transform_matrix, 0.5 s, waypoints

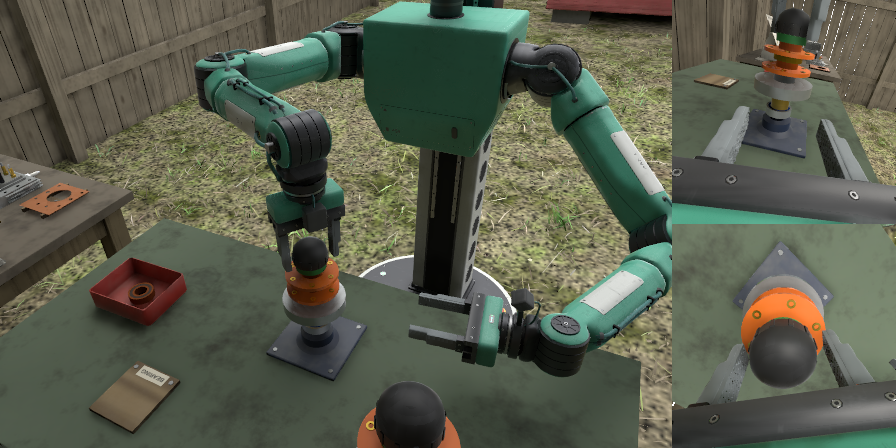R 666 11 204, -1 0 -100, -82 57 1, 72. L 634 196 123, 18 -98 0, -98 -18 0, 66. Base. Camera 1201 391 715, -70 -43 -57, -50 87 -4
right matrix: -0.573 -0.820 -0.007 0.666 -0.820 0.573 0.001 0.011 0.003 0.007 -1.000 0.204; gripper: 0.072
left matrix: 0.001 -0.983 0.181 0.634 0.003 -0.181 -0.983 0.196 1.000 0.002 0.002 0.123; gripper: 0.066
base: 0.000 0.000 0.000

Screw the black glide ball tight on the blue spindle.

right matrix: 0.450 -0.893 -0.003 0.666 -0.893 -0.450 0.002 0.011 -0.003 0.001 -1.000 0.203
left matrix: 0.000 -0.983 0.181 0.634 0.002 -0.181 -0.983 0.196 1.000 0.001 0.002 0.123
